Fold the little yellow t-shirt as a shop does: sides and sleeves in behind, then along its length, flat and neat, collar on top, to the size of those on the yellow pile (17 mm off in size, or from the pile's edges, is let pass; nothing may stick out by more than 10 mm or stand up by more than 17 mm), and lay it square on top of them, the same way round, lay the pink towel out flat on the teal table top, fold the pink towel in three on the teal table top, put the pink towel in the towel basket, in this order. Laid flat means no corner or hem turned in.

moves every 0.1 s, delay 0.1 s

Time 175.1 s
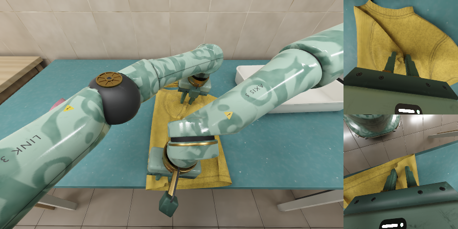C549 R495599273474597500403474500024e571516294 L515599349479596517598521500026e475539289 E500549

R504498499
R504498500500500500503 L500497499
R504497500 L501497499
R504497499 L501496498
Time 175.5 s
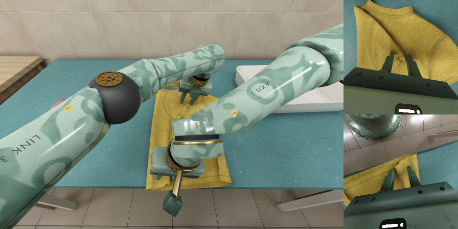C549 R497598273474597500403474500034e573515294 L515599349479596518598521500034e474539289 E500549

R505494500500500499500 L500494497
R505491500500500498500 L499491497499500499503
R506487500500500497500 L498487496499500498500
R506485500500500497500 L498485495499500497500
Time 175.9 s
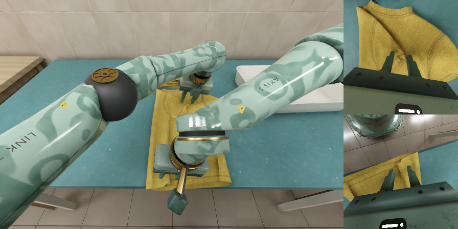C549 R499596273475597500403475500034e575513293 L515596348480596517598520500036e473537290 E500549

R507482501500500496500 L498483494499500497500
R508481501500500496500 L498482493499500497500e485485505
R509482502500500496500 L498481493499499496500
R510483503499500495500 L497482492498499496500
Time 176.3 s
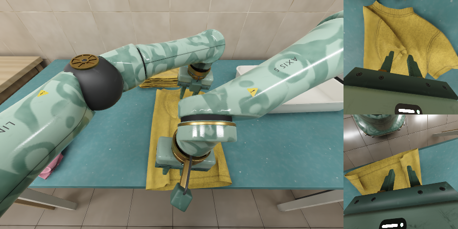C549 R502589273480598500402480500034e577507290 L515589346484597516599516500037e466532293 E500549

R510485503499500496500 L496484491498500497500
R512487504500500497500 L496485491498501497500
R518489508500500496500 L494486488498502497500
R523490513500500496503 L491487485497502498500
